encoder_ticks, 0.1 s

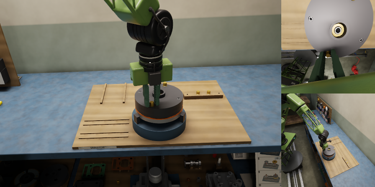R joints 10 28 112 0 40 -56, 745 -127 128, 0 0 -100, 72 -70 0, 19. Torso joints 577. Base. Camera 218 -441 538, 71 48 -51, 54 -84 -4
2167,2369,3322,2044,2502,1410,19,577,0,0,2048

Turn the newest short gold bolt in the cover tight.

2167,2368,3323,2045,2501,1169,19,577,0,0,2048
